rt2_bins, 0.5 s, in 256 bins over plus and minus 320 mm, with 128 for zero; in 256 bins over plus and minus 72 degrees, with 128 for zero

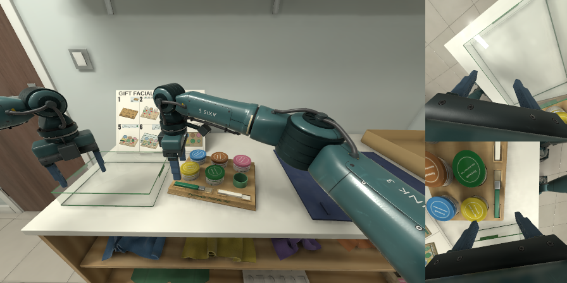R 480 106 107, 1 0 -100, -100 -2 -1, 80. L 441 376 105, -1 0 -100, 70 -71 -1, 80. Base. Camera 120 1 398, 87 1 -49, 1 -100 0

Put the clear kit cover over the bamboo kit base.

0 128 128 128 128 128 128 70 140 139 127 129 128 196 71 128 128 128
